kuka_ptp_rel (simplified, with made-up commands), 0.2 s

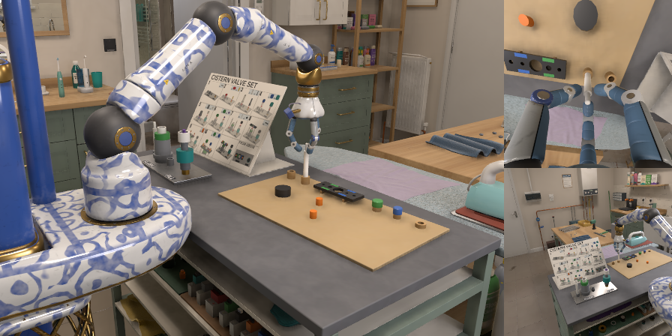R joints -8 46 -4 68 3 66 -71, 636 62 118, 1 0 -100, 26 97 1, 23, tips 0 -19 146, 17 10 146, -17 10 146. Torso joints 586. Base. Camera -250 -947 503, 54 78 -32, 82 -57 0

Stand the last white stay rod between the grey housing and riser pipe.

PTP_REL {A1 0.01, A2 0.72, A3 0.10, A4 0.48, A5 -0.02, A6 -1.01, A7 0.02}
GRIP(17.3)
SET_thumb({thumb_x 0.0, thumb_y 4.1, thumb_z 0.0})
SET_index({index_x -2.5, index_y -1.7, index_z 0.0})
SET_middle({middle_x 2.5, middle_y -1.7, middle_z 0.1})
